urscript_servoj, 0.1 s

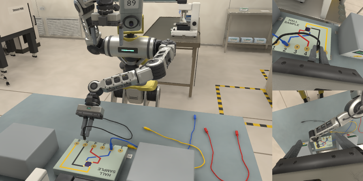R joints 152 -3 -128 57 -21 102 -135, 403 -3 429, 0 0 -100, 0 100 0, 110. L joints 89 0 -104 69 -136 66 86, 619 -55 88, 74 0 -67, 0 -100 0, 10. Torso joints 390. Base. Camera 1293 347 684, -86 -22 -46, -24 97 -2
servoj([2.6521, -0.0444, -2.2325, 1.0002, -0.3626, 1.7795, -2.3634]) # right
rq_move(0) # right
servoj([1.5539, -0.0076, -1.8188, 1.2125, -2.3665, 1.1474, 1.5075]) # left
rq_move(231) # left
set_torso([0.390])
set_base([0.000, 0.000, 0.0000])

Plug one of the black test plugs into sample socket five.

servoj([2.6523, -0.0439, -2.2324, 1.0011, -0.3623, 1.7790, -2.3632]) # right
servoj([1.5351, -0.0163, -1.8258, 1.1909, -2.3808, 1.1318, 1.5147]) # left
rq_move(255) # left
set_base([0.000, 0.000, -0.0001])
